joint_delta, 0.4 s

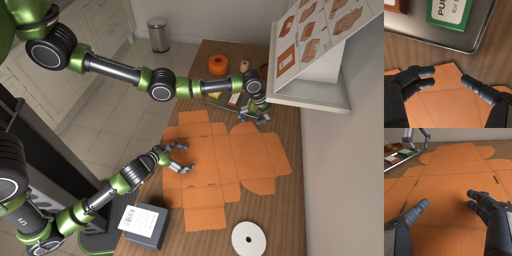R joints -27 -21 128 33 -44 78, 481 -13 27, 87 12 -48, 11 -99 -5, 72, tips 0 -45 146, 12 44 146, -12 44 146. L joints -6 56 41 10 -68 162, 784 140 23, -16 5 -99, 91 -38 -16, 44, tips 0 31 130, 12 -30 130, -12 -30 130. Torso joints 538. Base. Camera 489 -457 812, 2 60 -80, 99 -9 -4

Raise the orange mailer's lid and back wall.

R506500492519502495504t500500500i500500500m500506501 L500489491501524497501t500500500i500500500m500500500 B500500500
